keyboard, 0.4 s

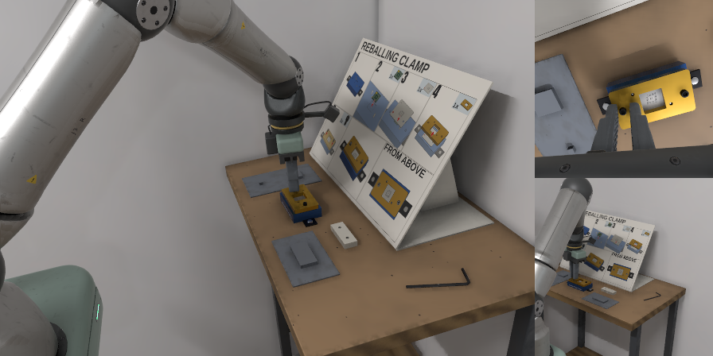R 3 440 789, 1 100 0, 4 0 -100, 13. Camera 482, -5 47 88, 99 11 0

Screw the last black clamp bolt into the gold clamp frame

> q47
